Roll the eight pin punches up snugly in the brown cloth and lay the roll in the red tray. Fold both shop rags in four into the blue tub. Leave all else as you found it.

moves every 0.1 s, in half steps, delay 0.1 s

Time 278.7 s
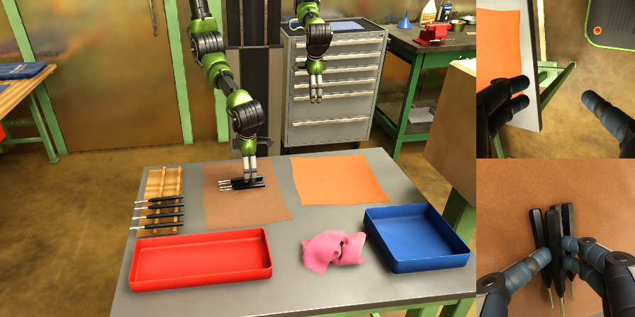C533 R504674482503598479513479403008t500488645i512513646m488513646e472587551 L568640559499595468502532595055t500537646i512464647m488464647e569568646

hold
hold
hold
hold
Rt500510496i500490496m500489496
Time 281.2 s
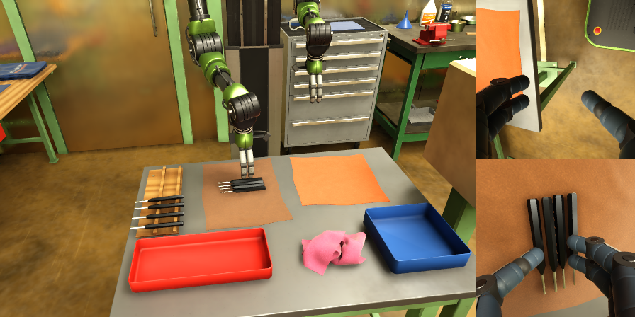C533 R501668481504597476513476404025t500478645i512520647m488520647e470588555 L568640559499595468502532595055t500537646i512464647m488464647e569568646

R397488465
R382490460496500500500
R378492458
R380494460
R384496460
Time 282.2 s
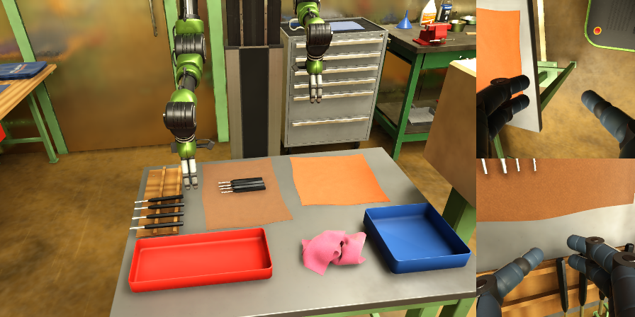C533 R457666465505596474514473405025t500478645i512520647m488520647e458586547 L568640559499595468502532595055t500537646i512464647m488464647e569568646

R411506472
R434508480502500502500
R459510490
R478514496504500502500
R490518499
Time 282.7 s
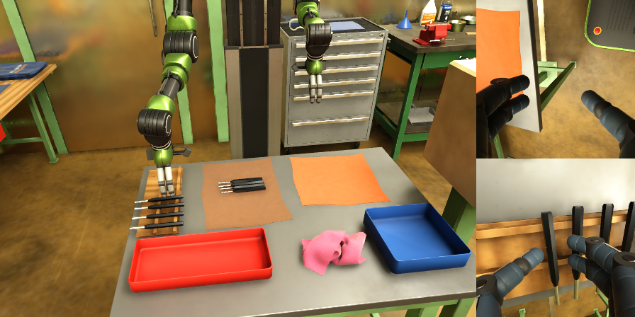C533 R442668460505597475514474404025t500478645i512520647m488520647e452582538 L568640559499595468502532595055t500537646i512464647m488464647e569568646

R494522501504500502500
R496524500504500502500
R498524502504500502500
R498520502504500502500
R500514502504500502500
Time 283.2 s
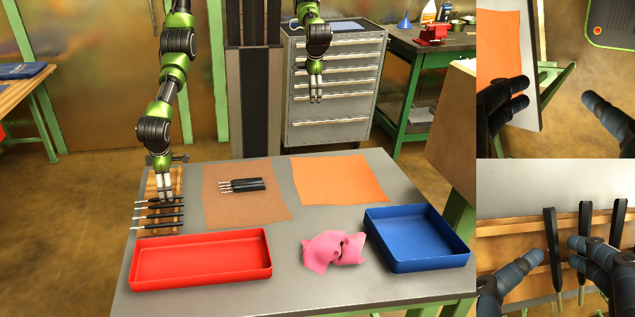C533 R441673459504597478515478404025t500478645i512520647m488520647e451579533 L568640559499595468502532595055t500537646i512464647m488464647e569568646

hold
R500502502
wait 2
R500498502
hold
Rt500505500i500494500m500495500
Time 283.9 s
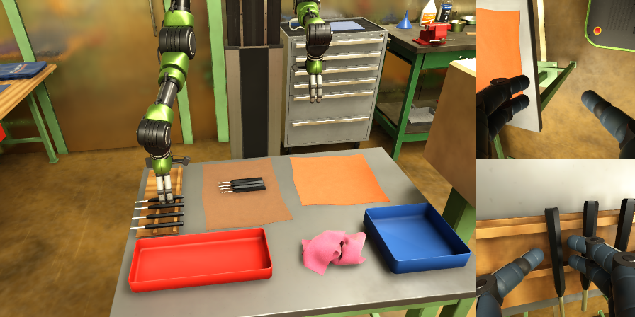C533 R441675460503598479515479403025t500478645i512520647m488520647e451577530 L568640559499595468502532595055t500537646i512464647m488464647e569568646

hold
Rt500505500i500494500m500495500
Rt500505500i500494500m500494500
Rt500505500i500494500m500494500
Rt500505500i500496499m500494500
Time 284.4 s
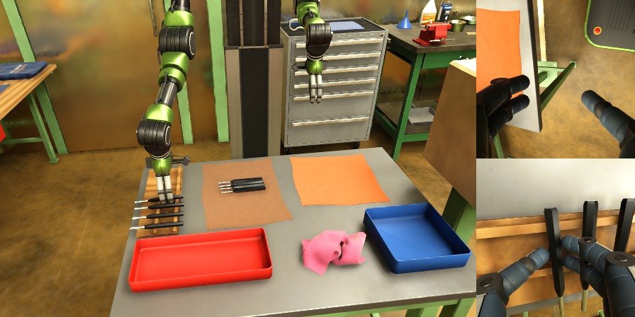C533 R441675460503598479515479403012t500485646i512513647m488514647e451577530 L568640559499595468502532595055t500537646i512464647m488464647e569568646

Rt500503498i500496498m500497498
Rt500509495i500491496m500493496
Rt500515492i500487494m500489494
Rt500516493m500488495
Rt500514494
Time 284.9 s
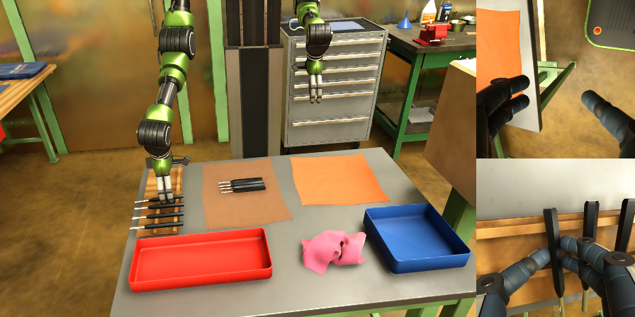C533 R441675460503598479515479403008t500487644i512512647m488512646e451577530 L568640559499595468502532595055t500537646i512464647m488464647e569568646

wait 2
R500492502498500500500
R500484502496500498500
R502474504494500499500
R502466504492500499500
R502464502490500499500
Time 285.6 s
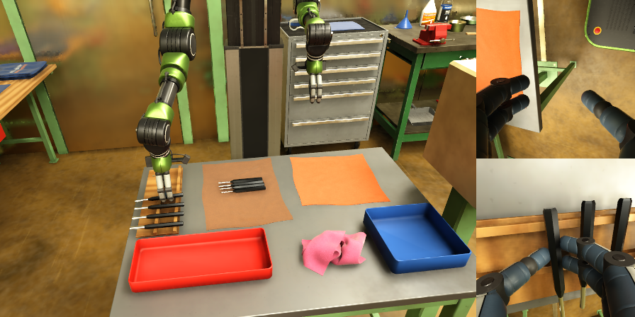C533 R441673460504597478515478404008t500487644i512512647m488512646e451578533 L568640559499595468502532595055t500537646i512464647m488464647e569568646

R504468504492500499500
R517476507494500499500
R533482511
R558488519498502500500
R581490527498504500500
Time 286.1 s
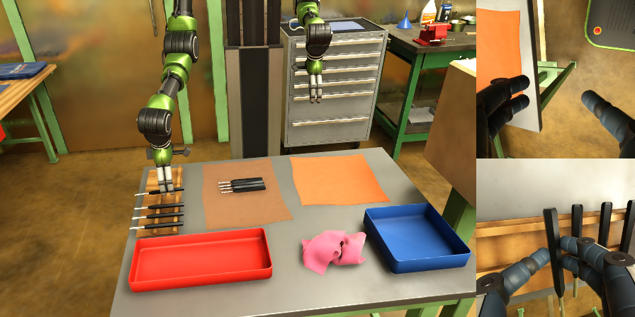C533 R443668460505596473514473405008t500487644i512512647m488512646e453583540 L568640559499595468502532595055t500537646i512464647m488464647e569568646

R603492535
R616492540498504500500
R620494540
R620496540498502498500
R616498538
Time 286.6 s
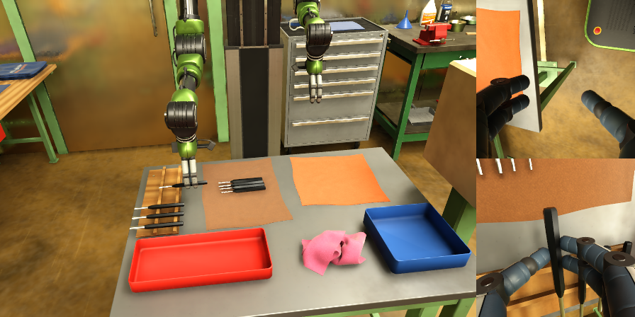C533 R462666466503596472512472405008t500487644i512512647m488512646e459587549 L568640559499595468502532595055t500537646i512464647m488464647e569568646

R616502538500500498500
R616506540502500500500
R618510540504498500500
R616514540
R606516537
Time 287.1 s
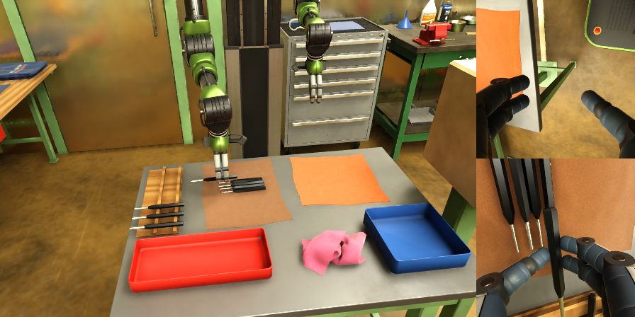C533 R485667474503596472512472405008t500487644i512512647m488512646e465588554 L568640559499595468502532595055t500537646i512464647m488464647e569568646

R587516531504498500500
R566516522
R541516512508500499500
R523518506510500499500
R510518501512500499500
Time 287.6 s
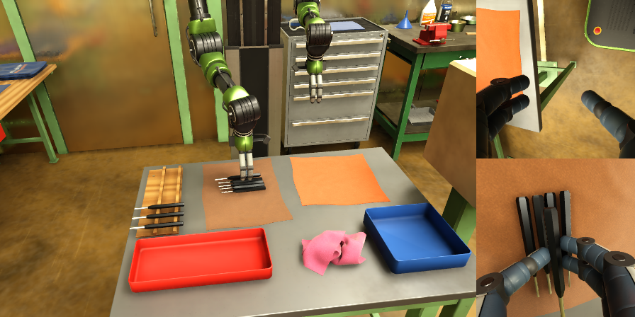C533 R502670479503597475513475404008t500487644i512512647m488512646e471587553 L568640559499595468502532595055t500537646i512464647m488464647e569568646

R506518499512500501500
R504514500512500501500
R502510500512500501500
R500504500510500501500
R498502502
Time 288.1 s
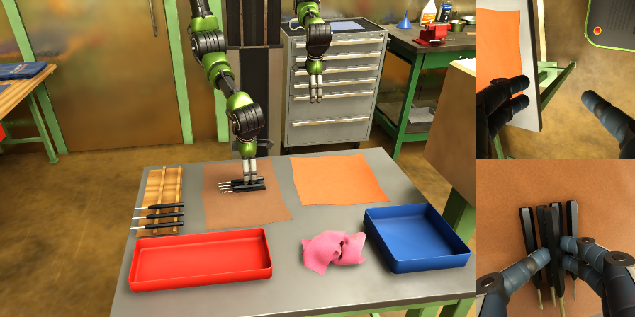C533 R504674479503598483513483402008t500487644i512512647m488512646e474584545 L568640559499595468502532595055t500537646i512464647m488464647e569568646

hold
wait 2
R500498502
hold
Rt500507498i500494498m500494498
Rt500501500i500499500m500499500
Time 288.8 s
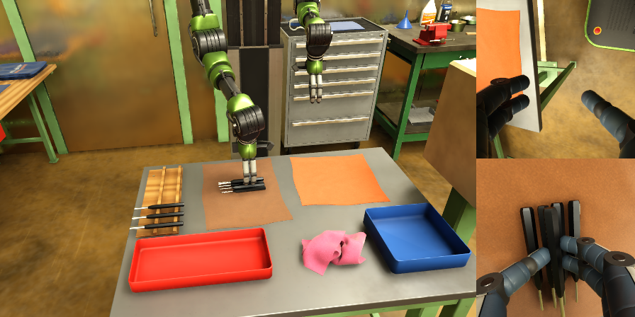C533 R504675479502599486513486402008t500487644i512512647m488512646e475583543 L568640559499595468502532595055t500537646i512464647m488464647e569568646

Rt500499500i500501500m500501500
Rt500498500i500503500m500503500
Rt500497499i500504499m500504499
hold
Rt500498500i500504500m500503500
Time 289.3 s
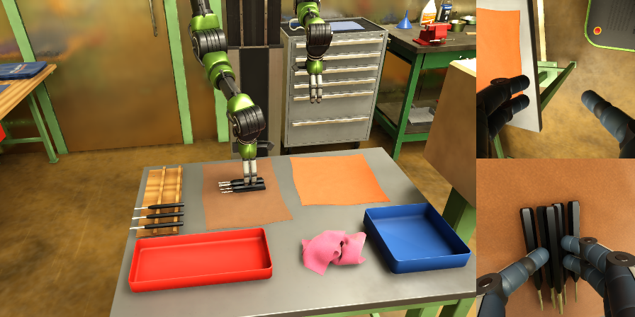C533 R504674479502599486513486402014t500484645i512515647m488515646e475583543 L568640559499595468502532595055t500537646i512464647m488464647e569568646

hold
Rt500499501
hold
hold
hold
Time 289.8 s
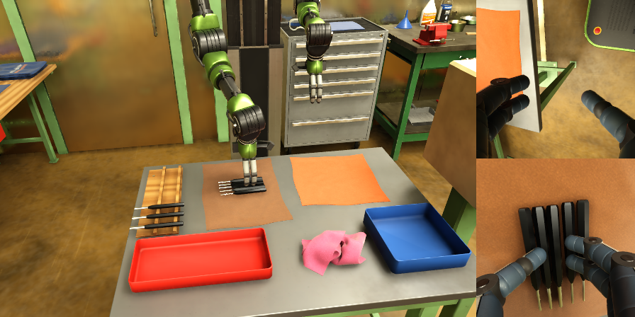C533 R504674479502599486513486402020t500481645i512518647m488518646e475583543 L568640559499595468502532595055t500537646i512464647m488464647e569568646

hold
R498492502494500499500t500497500i500502500m500503500
R498484502488500499500t500496500
R496474504482500498500
R492468503480500498500t500499500
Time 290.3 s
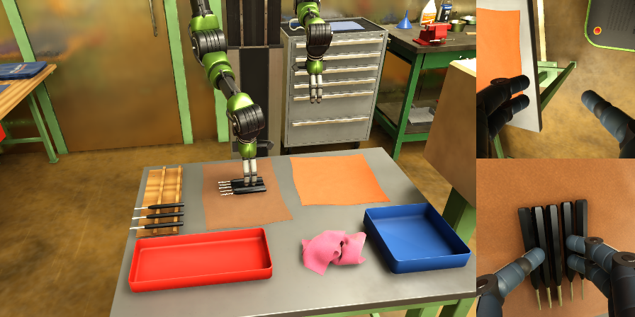C533 R504674479502599483513483402024t500479645i512520647m488520646e474584545 L568640559499595468502532595055t500537646i512464647m488464647e569568646

R482470500484500497500
R467474491t500501500
R444480477494502499500
R421482465
R400486455496502500500
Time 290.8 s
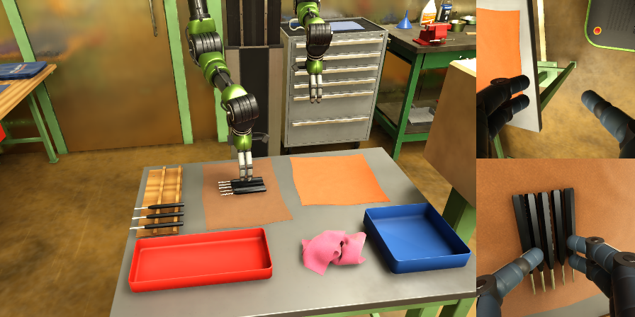C533 R500668478504596474513474404025t500478645i512520647m488521646e470588553 L568640559499595467502533595055t500537646i512464647m488464647e569568646

R387488450
R383490448496502500500
R383492448
R387496448
R387498450
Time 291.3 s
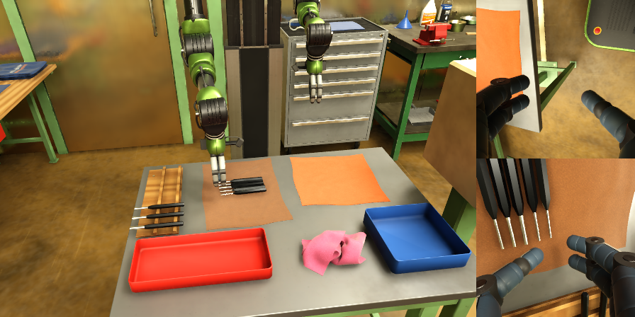C533 R479666468504596472511472405025t500478645i512520647m488521646e464587549 L568640559499595468502532595055t500537646i512464647m488464647e569568646

R385500448
R383502446500502502500
R387504448
R396504453502502502500
R414506463
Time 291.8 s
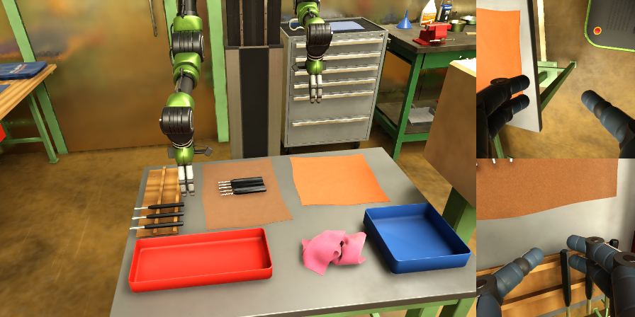C533 R456667457504596472511472405025t500478645i512520647m488521646e457582538 L568640559499595468502532595055t500537646i512464647m488464647e569568646

R435506472
R461510485
R479512494
R490518499502502500500
R494522503
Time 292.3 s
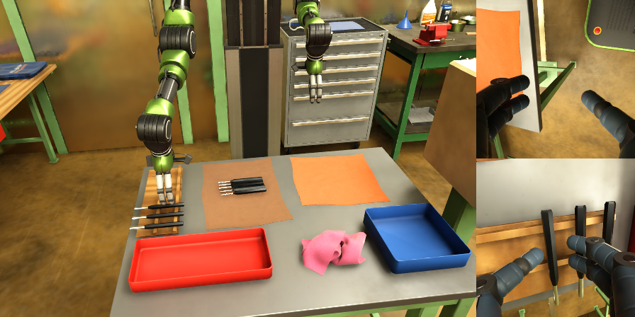C533 R443669451503596473510473404025t500478645i512520647m488521646e452575528 L568640559499595468502532595055t500537646i512464647m488464647e569568646

R496524500
R498524502
R498520502502500502500
R498514504
R500506502
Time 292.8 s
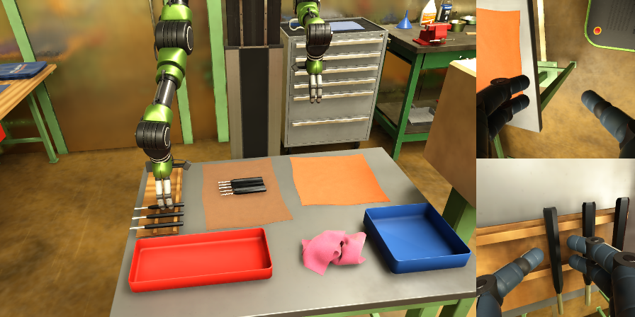C533 R443674451503597474510474404025t500478645i512520647m488521646e451570522 L568640559499595468502532595055t500537646i512464647m488464647e569568646

hold
hold
hold
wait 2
R500496502t500504500i500496500m500497500
Ri500495500m500496500
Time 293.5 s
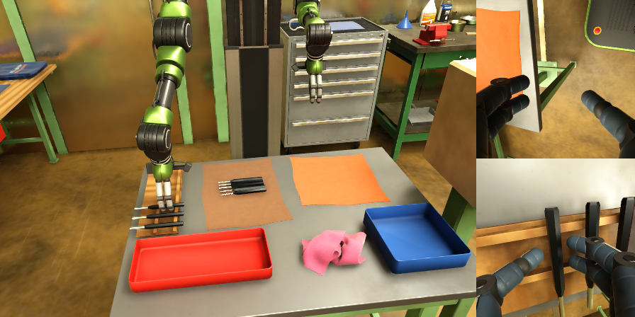C533 R442675451503597475510475404025t500478645i512520647m488521646e451568519 L568640559499595468502532595055t500537646i512464647m488464647e569568646

Rt500505500i500495500m500496500
Rt500505500i500495500m500496500
Rt500504500i500495500m500496500
Rt500505500i500495500m500496500
Rt500499500i500500499m500496500
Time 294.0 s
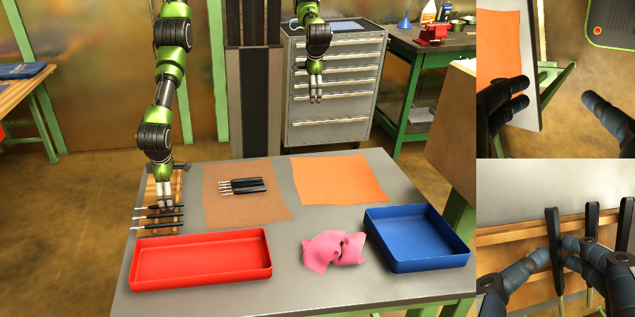C533 R442674451503597475510475404012t500485645i512514647m488515646e451568520 L568640559499595468502532595055t500537646i512464647m488464647e569568646

Rt500499500i500500499m500495500
R500498502t500506498i500494498m500497499
Rt500514495i500489497m500493497
Rt500518492i500486495m500490495
Rm500489495
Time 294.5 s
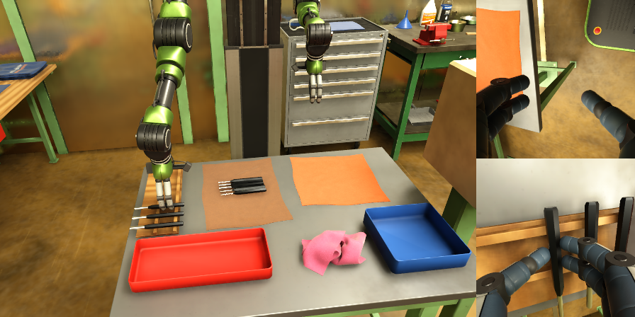C533 R442674451503597475510475404009t500486645i512513647m488513647e451568520 L568640559499595468502532595055t500537646i512464647m488464647e569568646

hold
Rt500515493i500486494m500488495
hold
hold
R500490502
R500484502498500500500
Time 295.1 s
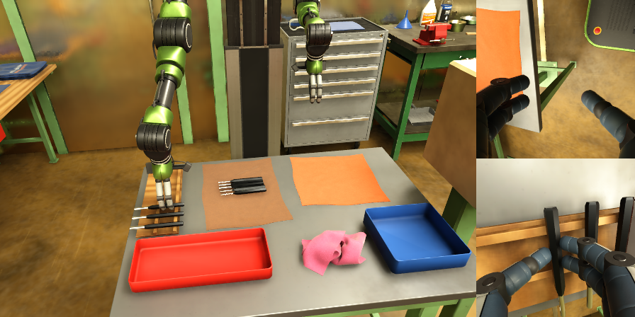C533 R442674451503597475510475404008t500487645i512512647m488513646e451568520 L568640559499595468502532595055t500537646i512464647m488464647e569568646

R500474502
R502466504
R502464504498500500500
R506466505
R517474509498500498500
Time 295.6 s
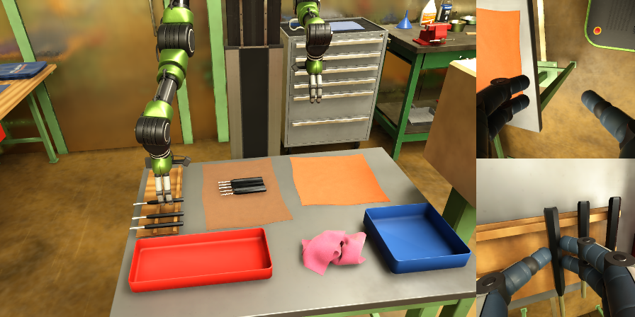C533 R443669451503596474510474404008t500487645i512512647m488513646e451573526 L568640559499595468502532595055t500537646i512464647m488464647e569568646

R531484515498498498500
R557490527
R578492539
R601494549
R613494556500498500500
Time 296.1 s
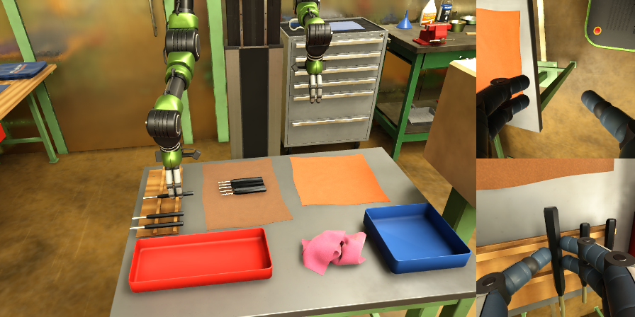C533 R452666455504596473510473404008t500487645i512512647m488513646e455579534 L568640559499595468502532595055t500537646i512464647m488464647e569568646

R618496560
R615496558500498500500
R611500557
R609502557502500500500
R612506559504500500500
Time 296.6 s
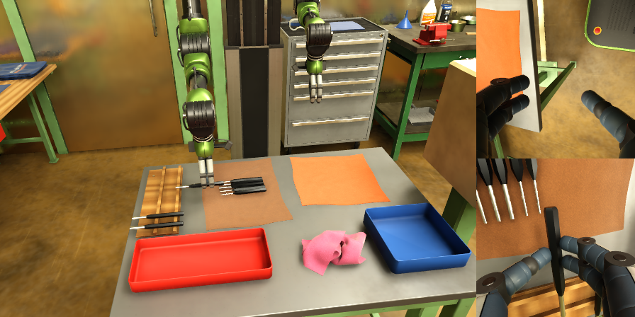C533 R475666466503596473511473404008t500487645i512512647m488513646e463586546 L568640559499595468502532595055t500537646i512464647m488464647e569568646

R615510558
R612514559506500499500
R603514553
R584514543506500499500
R565516532
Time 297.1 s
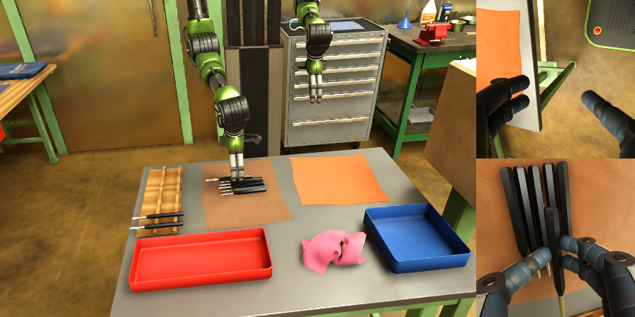C533 R496668477503597476511476404008t500487645i512512647m488513646e469587552 L568640559499595468502532595055t500537646i512464647m488464647e569568646

R542516518506498499500
R523516508508498499500
R510518503510500499500
R504518502512500501500t500514494i500485494
R502514500510500501500
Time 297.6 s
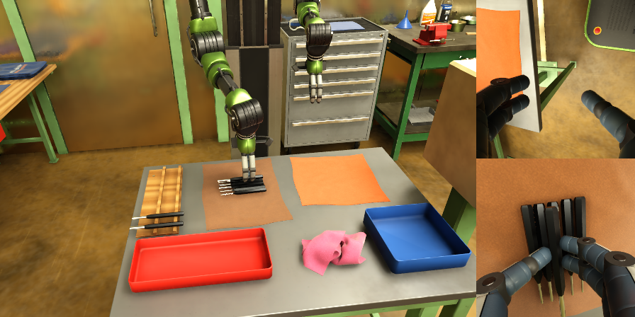C533 R504672480503598481512481403008t500487645i512512647m488513646e472586549 L568640559499595468502532595055t500537646i512464647m488464647e569568646

R502510502510500501500
hold
R500502502
hold
hold
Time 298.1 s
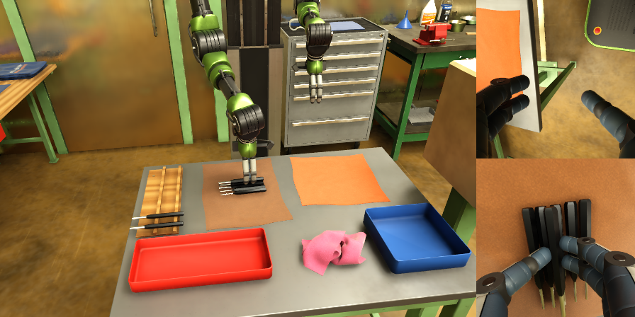C533 R504674480502599486512486402008t500487645i512512647m488513646e474583544 L568640559499595468502532595055t500537646i512464647m488464647e569568646

hold
hold
hold
hold
hold
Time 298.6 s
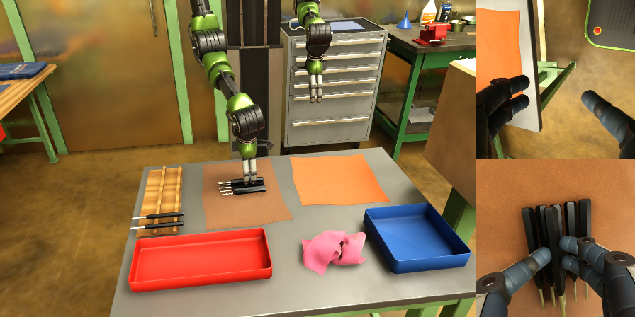C533 R504674480502599486512486402008t500487645i512512647m488513646e474583544 L568640559499595468502532595055t500537646i512464647m488464647e569568646

R498502502t500511496i500489496m500491497
Rt500504499i500496499m500497499
Rt500499500i500501500m500501500
Rt500498500i500502500m500502500
Rt500498500i500503500m500503500
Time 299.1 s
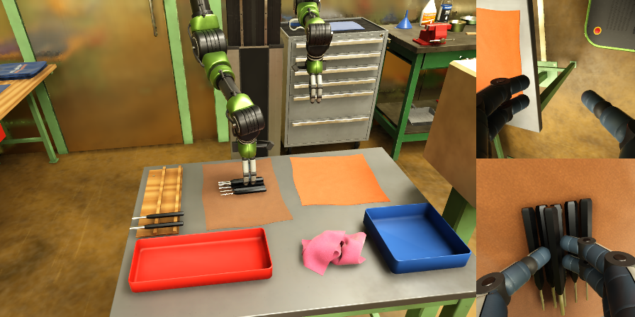C533 R504675480502599486512486402011t500485646i512513647m488514647e474583544 L568640559499595468502532595055t500537646i512464647m488464647e569568646

R500498502
Rm500501500
Rt500499499
hold
hold
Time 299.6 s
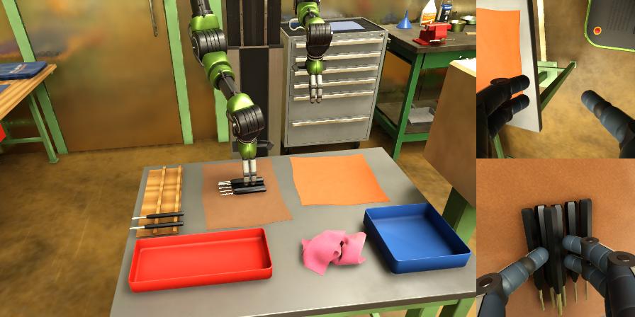C533 R504674480502599486512486402015t500483645i512516647m488516647e474583544 L568640559499595468502532595055t500537646i512464647m488464647e569568646

hold
hold
hold
R498492502496500500500
R498484502490500499500
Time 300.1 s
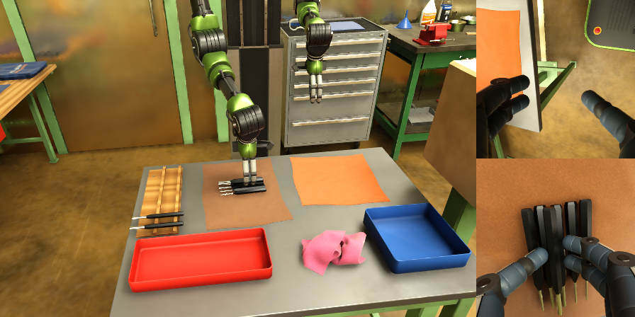C533 R504674480502599486512486402016t500483645i512516647m488516647e475583544 L568640559499595468502532595055t500537646i512464647m488464647e569568646

R498474504486500499500
R494466503486500497500t500496501i500505500m500504500
R484462495486500497500
R467460485488500499500
R443456465488500499500t500498500m500502500
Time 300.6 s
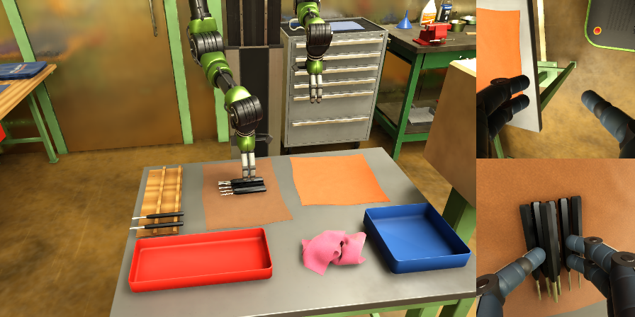C533 R503669479503597478512477403022t500480645i512520647m488519647e472587551 L568640559499595468502532595055t500537646i512464647m488464647e569568646

R419454451488500499500
R398454435488500499500
R385456430490500499500
R383458428490500499500
R387462430490500499500
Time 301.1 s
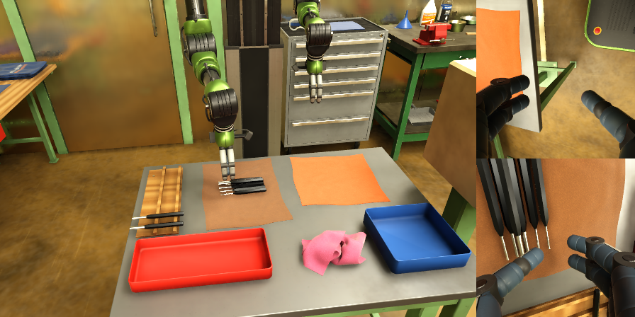C533 R486660468504595470511470405025t500479645i512521647m488520647e466588551 L568640559499595468502532595055t500537646i512464647m488464647e569568646

R396468433492500501500
R402472438
R402474438498502502500
R402476438
R404478438
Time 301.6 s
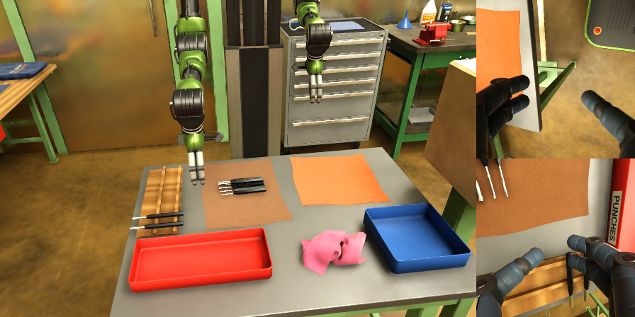C533 R465654455505594467511466406025t500478645i512521647m488520647e461584543 L568640559499595468502532595055t500537646i512464647m488464647e569568646

R406480440
R415482447502502502500
R426484454
R443486465
R460490475
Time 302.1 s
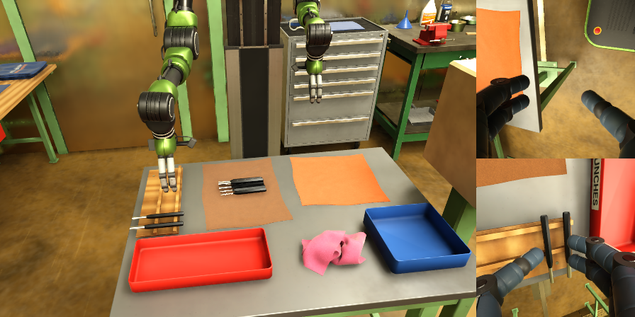C533 R448651443504595468510468406025t500478645i512521647m488520647e454577530 L568640559499595468502532595055t500537646i512464647m488464647e569568646

R477492486500502500500
hold
hold
hold
hold
R500514502496500500500t500502499i500497499m500498499
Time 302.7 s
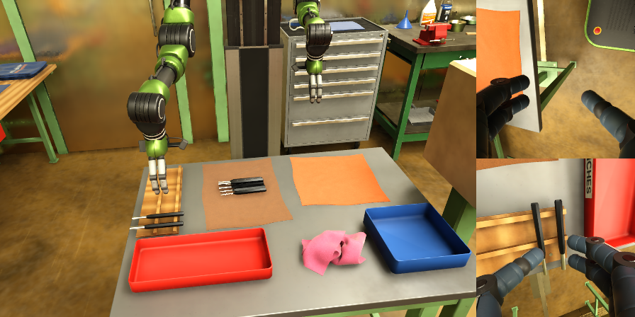C533 R444650441504595468509468406025t500478645i512521647m488520647e452574526 L568640559499595468502532595055t500537646i512464647m488464647e569568646

R498530504492500499500t500506498i500494498m500495498
R498554504488500499500t500502499i500497499m500498499
R497570506488500499500t500505499i500496499m500496499
R498576504488500499500t500498501i500502501m500502501
R498574504488500499500
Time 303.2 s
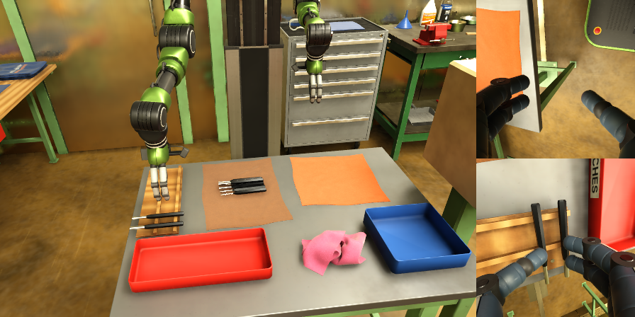C533 R444659441504593463509463408016t500483644i512516646m488516645e452575527 L568640559499595468502532595055t500537646i512464647m488464647e569568646

R498560502488500499500
R498548504t500498501
R500536504494500501500
R500530504494500501500
R500526504
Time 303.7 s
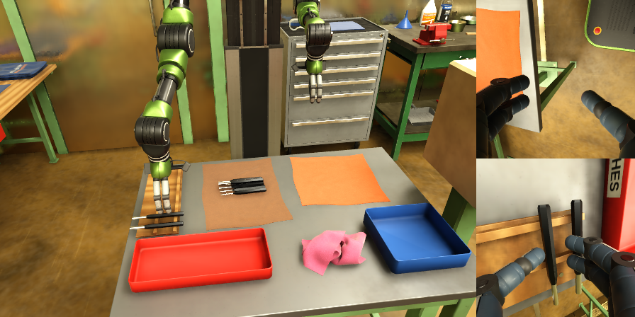C533 R443670441505590457509457410022t500480646i512518647m488519646e451574526 L568640559499595468502532595055t500537646i512464647m488464647e569568646

R500522504494500499500
R500516502
R500512502496500498500
hold
R500502502498500500500
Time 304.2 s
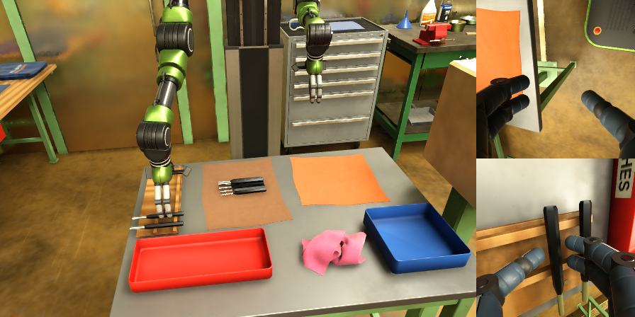C533 R443674441505589454509454412022t500480646i512518647m488519646e451573525 L568640559499595468502532595055t500537646i512464647m488464647e569568646

hold
hold
hold
Rt500505500i500495500m500496500
hold
Rt500505500i500495500m500496500
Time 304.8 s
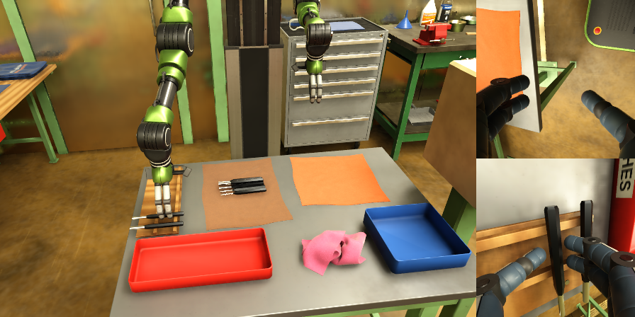C533 R443674441505589454509454412017t500482646i512516647m488517646e451573525 L568640559499595468502532595055t500537646i512464647m488464647e569568646

Rt500505500i500495500m500496500
Rt500505500i500495500m500496500
Rt500500499i500499500m500496501
Rt500504498i500496498m500498499
Rt500510496i500491496m500494497
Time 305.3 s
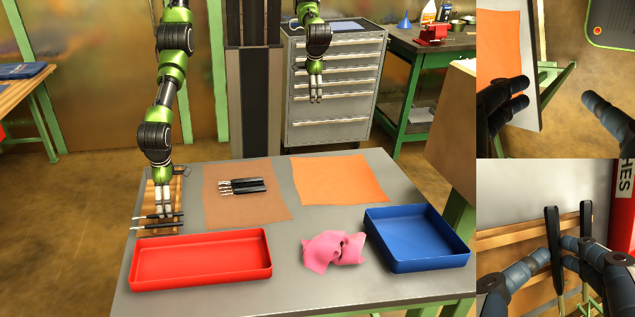C533 R443674441505588454509453412011t500485646i512514648m488513647e451573525 L568640559499595468502532595055t500537646i512464647m488464647e569568646

Rt500516493i500487495m500490495
Rt500517492i500487494m500489495
Rt500516493m500489495
Ri500486494
hold
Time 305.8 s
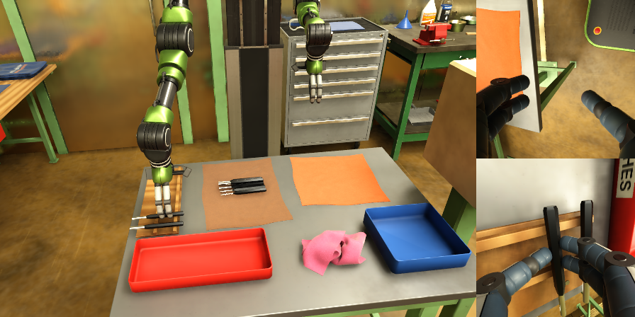C533 R443674441505589454509453412008t500488645i512512647m488513646e451573525 L568640559499595468502532595055t500537646i512464647m488464647e569568646

hold
R500490502
R502484502502500500500
R502474502
R502468502504500502500
R502464502504500502500
